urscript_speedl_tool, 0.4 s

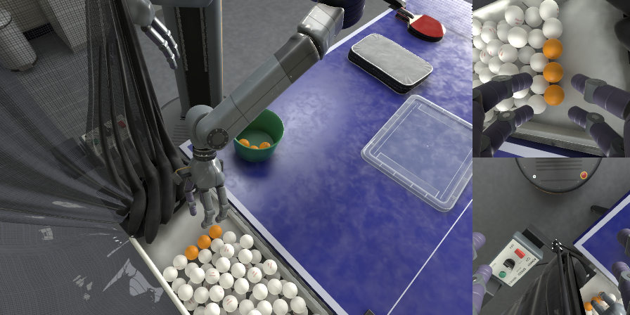R -247 545 680, 0 100 0, 100 0 -6, 151, tips 22 -87 176, 22 87 176, -22 87 176, -22 -87 176. L -65 773 306, -1 85 -53, -56 43 71, 44, tips 22 32 176, 22 -31 176, -22 -31 176, -22 31 176. Camera 823, 2 84 54, 100 -3 0

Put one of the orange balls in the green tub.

speedl(in_tool([0.000, 0.000, 0.000, 0.00, 0.00, 0.00]), a=5) # right
rq_move(0) # right
set_thumb([0.000, 0.000, 0.000]) # right
set_index([0.000, 0.000, 0.000]) # right
set_middle([0.000, 0.000, 0.000]) # right
set_ring([0.000, 0.000, 0.000]) # right
speedl(in_tool([0.001, 0.002, 0.005, 0.00, 0.02, 0.01]), a=5) # left
rq_move(179) # left
set_thumb([0.000, 0.000, 0.000]) # left
set_index([0.000, 0.000, 0.000]) # left
set_middle([0.000, 0.000, 0.000]) # left
set_ring([0.000, 0.000, 0.000]) # left
